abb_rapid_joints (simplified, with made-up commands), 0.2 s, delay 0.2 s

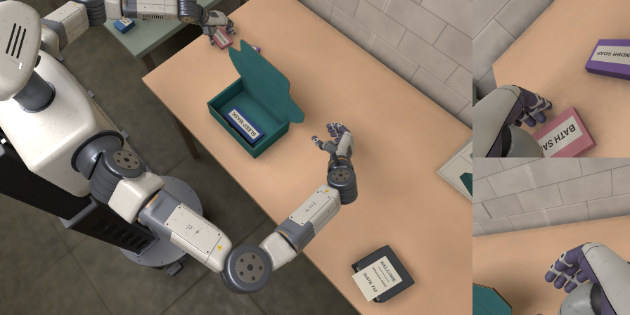R joints 42 74 -53 80 -40 40 173, 584 -398 986, 7 80 -59, 100 -9 0, 42, tips 15 19 124, 21 75 125, 4 75 125, -13 76 121, -28 78 109. L joints 60 37 -78 73 47 -45 38, 681 216 820, 0 0 -100, -99 17 0, 76, tips 15 -5 125, 21 -102 125, 4 -89 125, -13 -90 122, -28 -94 107. Torso joints 730. Camera 140 -618 1933, 20 33 -92, 75 -66 -7
T_ROB_R: MoveAbsJ [41.9,74.0,-52.9,79.7,-40.4,40.0,172.5], v10, fine, tool0;
T_ROB_R: g_MoveTo 41.6;
T_ROB_R: Set_thumb [14.6,18.6,124.4];
T_ROB_R: Set_index [20.9,75.4,125.0];
T_ROB_R: Set_middle [3.7,75.2,125.1];
T_ROB_R: Set_ring [-12.6,76.0,121.4];
T_ROB_R: Set_little [-27.9,78.2,109.4];
T_ROB_L: MoveAbsJ [59.9,37.2,-77.8,73.3,46.7,-45.0,37.6], v10, fine, tool0;
T_ROB_L: g_MoveTo 75.9;
T_ROB_L: Set_thumb [15.4,-4.6,124.6];
T_ROB_L: Set_index [21.0,-102.3,125.4];
T_ROB_L: Set_middle [3.9,-88.6,125.4];
T_ROB_L: Set_ring [-12.5,-90.3,121.7];
T_ROB_L: Set_little [-27.7,-93.7,107.3];
Set_torso [730.2];

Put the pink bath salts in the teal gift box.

T_ROB_R: g_MoveTo 42.1;
T_ROB_R: Set_index [20.9,75.2,125.0];
T_ROB_R: Set_middle [3.7,75.2,124.8];
T_ROB_L: MoveAbsJ [59.7,37.1,-77.8,73.1,46.4,-44.8,37.7], v10, fine, tool0;
T_ROB_L: g_MoveTo 66.9;
T_ROB_L: Set_thumb [15.4,-9.8,124.6];
T_ROB_L: Set_index [21.0,-103.5,125.2];
T_ROB_L: Set_middle [3.9,-80.4,125.4];
T_ROB_L: Set_ring [-12.5,-82.0,121.7];
T_ROB_L: Set_little [-27.7,-82.3,109.4];
